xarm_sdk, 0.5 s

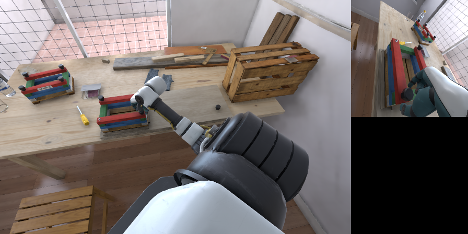R 495 -334 160, 0 -2 -100, 97 25 -1, 26, tips 15 19 124, 15 75 126, 7 44 74, -10 40 66, -21 39 59. Base. Head -51 54. Camera 37 -62 793, 37 -45 -81, -77 -64 0
arm.set_servo_cartesian([494.6, -333.5, 159.7, -179.7, 0.9, 104.6])
arm.set_gripper_position(227)
arm.move_thumb(14.6, 18.6, 124.3)
arm.move_index(15.2, 74.7, 125.7)
arm.move_middle(6.7, 43.7, 73.8)
arm.move_ring(-9.7, 40.4, 65.9)
arm.move_little(-21.4, 39.2, 59.4)
base.move(0.0, 0.0, 0.0)
head.move(-50.6, 53.8)

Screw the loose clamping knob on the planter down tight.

arm.set_servo_cartesian([495.6, -335.2, 160.2, -179.5, -0.1, 165.9])
arm.set_gripper_position(228)
arm.move_thumb(14.4, 18.1, 124.4)
arm.move_index(15.2, 74.6, 125.7)
arm.move_middle(6.7, 43.9, 73.3)
arm.move_ring(-9.7, 40.4, 66.1)
arm.move_little(-21.0, 39.3, 58.7)
base.move(0.2, -0.1, 0.0)
